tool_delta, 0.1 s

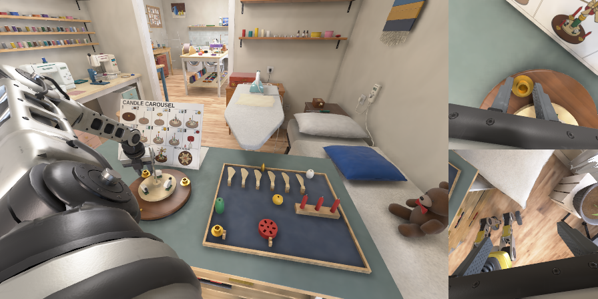R 405 84 -166, 0 100 0, 64 0 -77, 110. L -330 488 559, -6 97 25, 97 0 23, 34. Base. Head 50 34. Camera 539, 0 56 83, 100 0 0

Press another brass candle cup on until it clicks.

R500500500 L499500500500500500499
